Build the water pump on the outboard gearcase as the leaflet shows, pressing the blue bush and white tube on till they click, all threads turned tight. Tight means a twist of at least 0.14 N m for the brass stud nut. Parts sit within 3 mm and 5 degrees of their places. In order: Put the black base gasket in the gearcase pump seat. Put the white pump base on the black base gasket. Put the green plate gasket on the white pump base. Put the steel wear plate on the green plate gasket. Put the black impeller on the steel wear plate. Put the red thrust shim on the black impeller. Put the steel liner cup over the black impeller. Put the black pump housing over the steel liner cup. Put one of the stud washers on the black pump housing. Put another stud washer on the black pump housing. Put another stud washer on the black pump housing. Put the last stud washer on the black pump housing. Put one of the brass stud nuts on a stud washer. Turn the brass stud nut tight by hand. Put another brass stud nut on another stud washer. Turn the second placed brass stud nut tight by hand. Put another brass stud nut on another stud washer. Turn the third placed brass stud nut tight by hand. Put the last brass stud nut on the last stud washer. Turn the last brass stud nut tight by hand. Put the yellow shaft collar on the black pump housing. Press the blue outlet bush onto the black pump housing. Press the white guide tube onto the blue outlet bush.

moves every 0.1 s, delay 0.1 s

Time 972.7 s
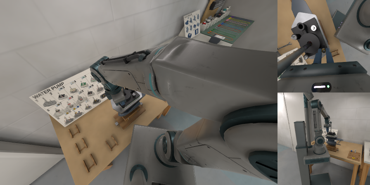C555 R479609311510599505542500409013e535517255 E509555

R501500500500454500505
R501500500500443500500
R500500500500442501500
R500500500500442500500
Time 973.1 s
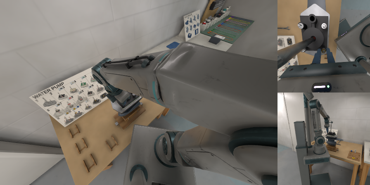C555 R479609311506599509582500443018e536517251 E509555

R501499500500443500500
R501500500500443500500
R501500500500442500500
R500500500500442500500
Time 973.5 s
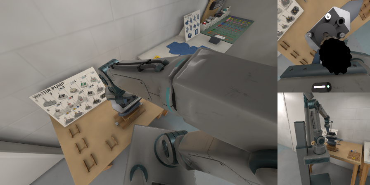C555 R480609310497599510597500523018e539517248 E509555

R500500500500446500500
R500500500500466500500
R500500500500487500500
hold
